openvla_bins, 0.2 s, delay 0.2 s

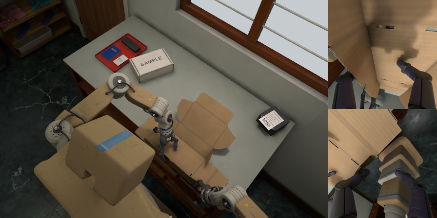R 149 399 1155, -31 26 92, -2 96 -28, 59, tips 0 -38 146, 0 38 147. L 31 230 1264, 14 83 54, 63 -49 59, 69, tips 0 43 146, 0 -43 146. Base. Camera 1227, 2 -52 -85

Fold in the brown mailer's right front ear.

122 112 136 118 135 157 122 128 127 128 128 128 128 128 128 128 128 128 128 150 128 128 128 128 127 128 128 128 128
